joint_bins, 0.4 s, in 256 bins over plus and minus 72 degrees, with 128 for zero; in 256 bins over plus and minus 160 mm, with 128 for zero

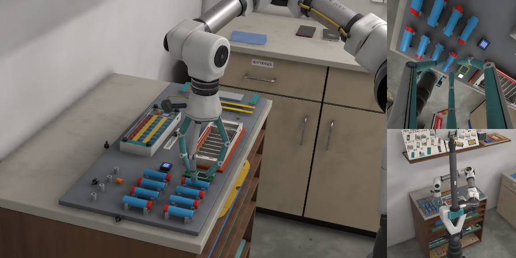R joints 118 27 -114 106 -74 73 -21, 464 -20 53, 0 0 -100, 4 -100 0, 37, tips 0 -25 199, 22 13 199, -22 13 199. Torso joints 272. Base. Camera 110 1169 757, 27 -86 -43, -94 -33 7

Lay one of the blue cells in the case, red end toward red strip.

125 127 127 128 125 126 129 54 128 128 128 128 128 128 128 128 128 128 128 128 128
